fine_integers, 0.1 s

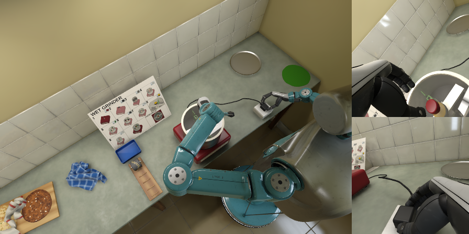R 362 -249 68, 4 78 -62, 100 -4 1, 34, tips 13 21 124, 19 69 125, 4 71 124. L 448 179 342, 2 1 -100, -94 35 -1, 44, tips 15 -17 124, 21 -76 125, 4 -76 125. Base. Camera 89 521 1289, 40 -21 -89, -57 -82 -7
36243,-24930,6847,-17206,-16619,-8431,3380,1285,2114,12375,1935,6929,12529,380,7059,12369,44848,17939,34213,-17837,25580,-28,4400,1528,-1739,12423,2108,-7636,12542,412,-7641,12523,0,0,0

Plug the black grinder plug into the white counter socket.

36135,-24917,6864,-17210,-16603,-8398,1907,1610,3967,11974,1977,5530,12179,373,6665,12323,44811,17941,34237,-17836,25574,-32,4383,1544,-1715,12424,2103,-7631,12537,416,-7646,12518,-8,13,-2
